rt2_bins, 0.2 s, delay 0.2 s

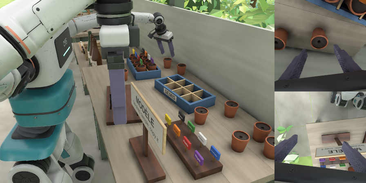R 340 -350 324, 0 0 -100, 0 100 0, 128. L 650 579 104, 32 25 -91, -62 79 0, 77. Base. Camera 353 -748 563, 6 87 -49, 100 -8 -2

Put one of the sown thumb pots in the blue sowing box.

0 128 128 128 128 128 128 0 128 128 116 128 128 128 102 128 128 128
